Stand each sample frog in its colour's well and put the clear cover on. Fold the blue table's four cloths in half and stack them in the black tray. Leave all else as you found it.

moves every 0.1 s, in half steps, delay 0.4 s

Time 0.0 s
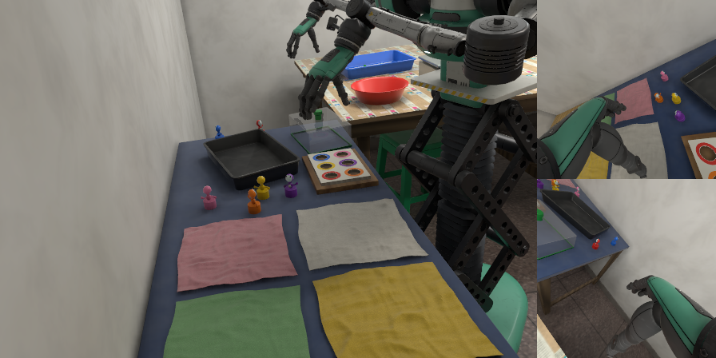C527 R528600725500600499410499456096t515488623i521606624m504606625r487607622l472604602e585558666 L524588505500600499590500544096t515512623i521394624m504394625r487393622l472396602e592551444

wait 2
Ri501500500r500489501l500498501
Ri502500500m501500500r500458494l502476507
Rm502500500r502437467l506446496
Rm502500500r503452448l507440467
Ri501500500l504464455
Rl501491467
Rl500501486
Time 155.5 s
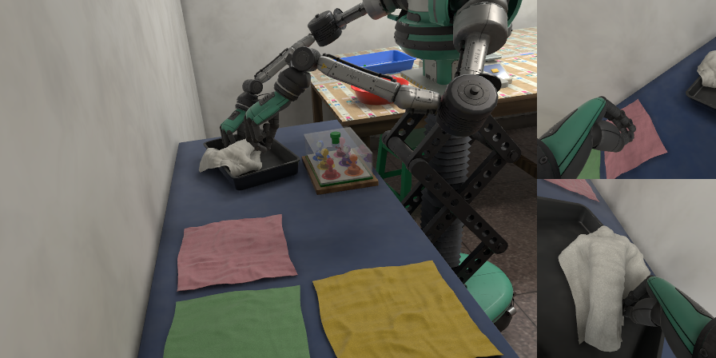C527 R457650604498600499423498436000t514548624i523550626m504548626r488547622l472549609e542567659 L487603491497600505599503510000t515458624i524450625m506450625r490458560l478459555e588580461

R502496502
R502488502
R502480500
R500472500
R500468502
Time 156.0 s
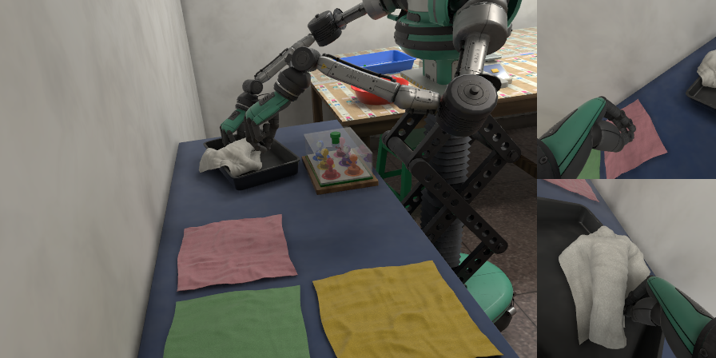C527 R457650604498600498423498436000t513549624i522549625m503548625r488547622l472549609e542567659 L487603492497600505599503510000t515458624i524450625m506450625r490458560l478459555e588580461

R498464500
R500464500
R500468500
R500472500
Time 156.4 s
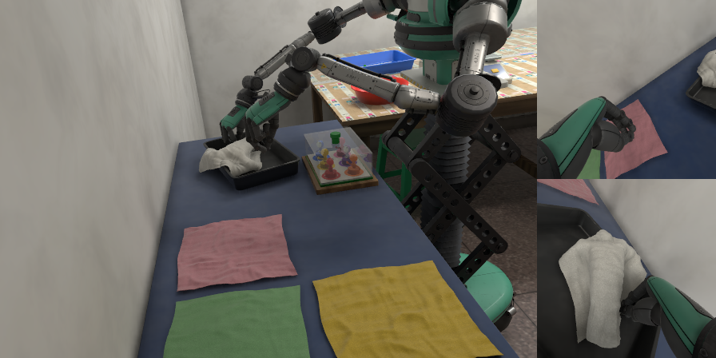C527 R457646604498600499423498436000t513549624i522549625m503548625r488547622l472549609e543565661 L487603491497600505599503510000t515458624i524450625m506450625r490458560l478459555e588580461

R500482498t502495501i499501500m501502500r500504500l501504500
Rt501494500i500502500m501503500
Ri500501500m500502500
Rt500498499i500499500
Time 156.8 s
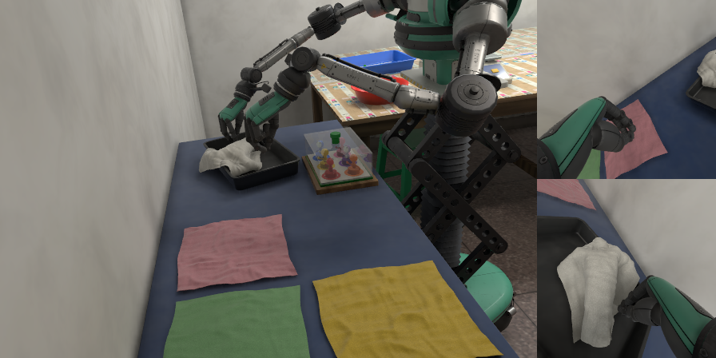C527 R457639604498600499423498436000t513549624i522549625m503548625r488547622l472549609e543562663 L487603492497600505599503510000t515458624i524450625m506450625r490458560l478459555e588580461

Rt500502499i500497500m499500500
Ri499497499
Rm501500500
hold
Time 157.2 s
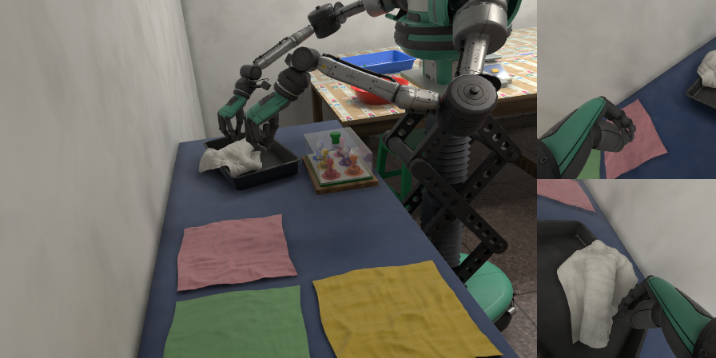C527 R457638604498600499423498436000t514544624i523552626m503550625r488551622l473552609e543561664 L487603491497600505599503510000t515458624i524450625m506450625r490458560l478459555e588580461

hold
Rm500499500
hold
hold
Rt500502499
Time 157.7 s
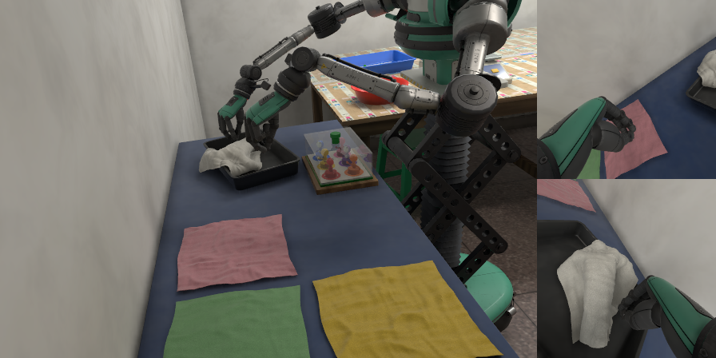C527 R457638604499600499423498436000t513544624i522552626m504551625r488551622l473553609e543561664 L487603491497600505599503510000t515458624i524450625m506450625r490458560l478459555e588580461

hold
hold
Ri500498499
hold
hold
hold
hold
hold
hold
hold
hold
hold
hold
hold
hold
hold
hold
hold
hold
hold
Rm500499499
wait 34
Ri500498500
hold
hold
hold
Rt500501500i499499500
hold
hold
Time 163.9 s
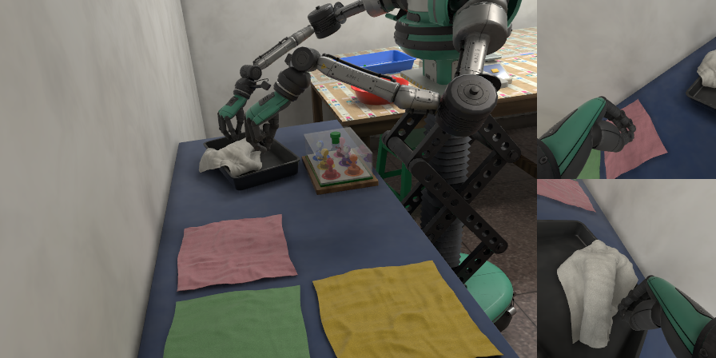C527 R457638604499600499423498436000t514544623i523552626m503550625r488551622l473553609e543561664 L487603492497600505599503510000t515458624i524450625m506450625r490458560l478459555e588580461

Rt500501499
hold
hold
Rt500503499i500499500
hold
hold
Rt500503499i500498499
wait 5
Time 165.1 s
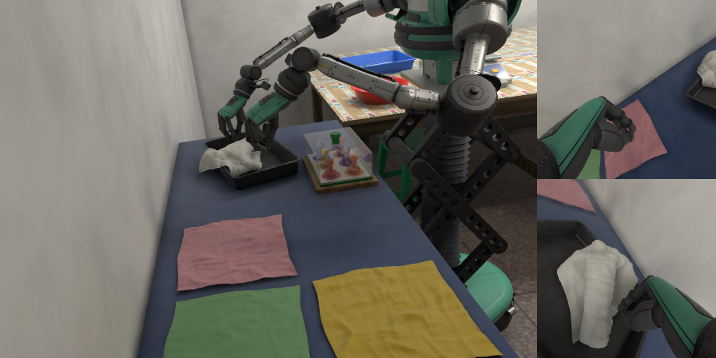C527 R457638604499600499423498436000t514544623i523551626m503550625r488551622l473553609e543561664 L487603491497600505599503510000t515458624i524450625m506450625r490458560l478459555e588580461

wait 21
Ri499497499
hold
hold
hold
hold
hold
hold
hold
hold
hold
hold
Ri500498500
hold
hold
hold
hold
hold
hold
hold
hold
Ri499497499
hold
hold
hold
hold
hold
hold
hold
hold
hold
hold
hold
hold
Ri499498499
hold
Ri500498499
hold
hold
hold
hold
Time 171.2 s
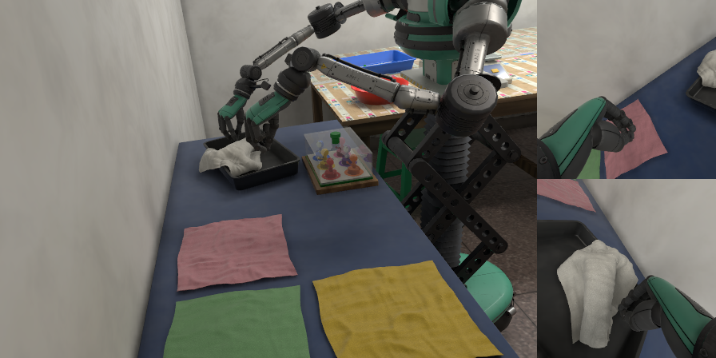C527 R457638604499600499423498436000t513544623i522551626m503550625r488551622l473553609e543561664 L487603491497600505599503510000t515458624i524450625m506450625r490458560l478459555e588580461

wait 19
Rt499503499
hold
hold
hold
hold
hold
hold
Ri499497499
hold
hold
hold
Rt500502499
hold
hold
hold
hold
hold
hold
hold
R500496500500504500500
R502494500500506500500t499497501i501503501m500504501r499505501l499505502
R502490500500510500500t499481502i501517502m499517502r499514501l497517503
R504486501500514498500t500472501i502530501m499527501r500532500l499527501
R504482499500518498500t500469500i500526500m501525500r500525499l501526499
R506480499502520498500t501480499i498516498m502514499r501514499e499480508
R510482500502522498500i498508499m501510499r501507499l502508498
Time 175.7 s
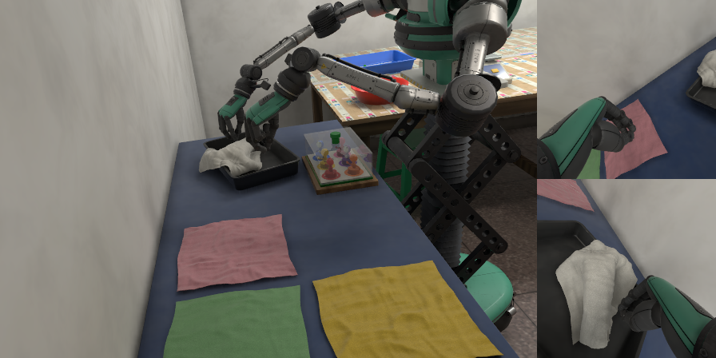C527 R457637604499600499422498438000t513543623i523552626m503551625r487552622l472554609e543561664 L487603491497600505599503510000t515458624i524450625m506450625r490458560l478459555e588580461

R510482500502524498500t501497500i498504499
R512490500500524498500
R508492499500522500500l500501500
R508496501500522500500
